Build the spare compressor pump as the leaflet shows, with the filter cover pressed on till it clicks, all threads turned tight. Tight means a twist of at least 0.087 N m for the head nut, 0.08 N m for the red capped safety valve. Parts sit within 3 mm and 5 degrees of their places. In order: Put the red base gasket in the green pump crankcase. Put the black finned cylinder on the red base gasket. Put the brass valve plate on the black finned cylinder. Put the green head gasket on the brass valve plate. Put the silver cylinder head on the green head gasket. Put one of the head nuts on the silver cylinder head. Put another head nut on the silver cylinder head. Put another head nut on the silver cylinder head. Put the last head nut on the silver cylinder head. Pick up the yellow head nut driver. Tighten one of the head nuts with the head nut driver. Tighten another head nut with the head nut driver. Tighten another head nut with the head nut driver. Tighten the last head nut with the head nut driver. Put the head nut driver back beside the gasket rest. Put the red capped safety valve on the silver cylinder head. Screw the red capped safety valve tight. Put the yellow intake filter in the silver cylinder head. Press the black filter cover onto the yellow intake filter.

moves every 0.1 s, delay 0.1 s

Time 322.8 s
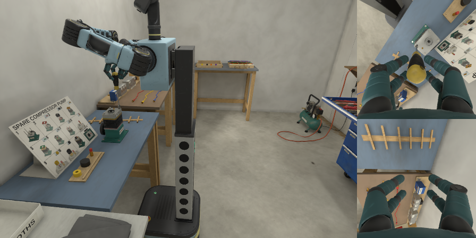C526 R392595624465593514406466492046t518469631i519531631m481531631r481469631e474547660 L406582555500600500424500435029t519522631i519477631m481478631r481523631e396520479

L501498498500472500500
L501499498
hold
hold
Lt500498500i500502500m500502500r500497500
Lt500495500i500505500m500504500r500495500
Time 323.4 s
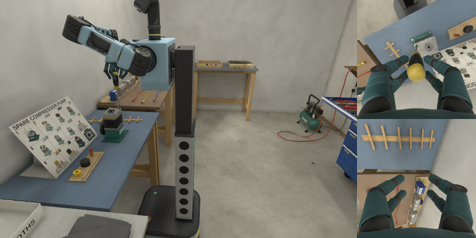C526 R392595623465593514406466492046t518469631i519531631m481531631r481469631e474547660 L406581555500600500451500413029t519522631i519477631m481478631r481523631e397516479

Lm500504500r500495500
Lt500495500i500505500m500504500r500495500
Lt500495500i500505500m500504500r500495500
Lt500496500i500505500m500504500r500495500
Lt500495500i500505500m500504500r500495500
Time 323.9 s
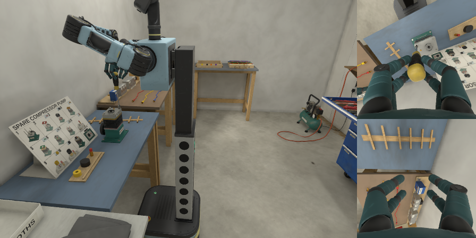C526 R392595624465593514406466492046t518469631i519531631m481531631r481469631e474547660 L406581555500600500450500413016t519515631i519483631m481483631r481516631e397516479

Lt500496500i500505500m500504500r500495500
Lt500499500i500505500m500504500
Lt500499500i500503499m500501500r500497499
Lt500495498i500508497m500506498r500493497
Lt500492496i500512494m500510495r500488494
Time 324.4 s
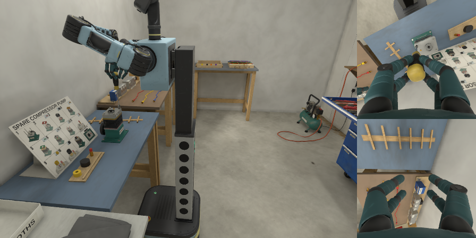C526 R392595624465593514406466492046t518469631i519531631m481531631r481469631e474547660 L406581555500600500450500413010t519512631i519486632m481487631r481513632e397516479

Lt500491496i500514494m500512495r500486494
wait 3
Lt499494498i500512495m500510496r500489496
Lt499496498i500509496m500507497r500492497
Lt499496499i500509497
L501499499500505500500
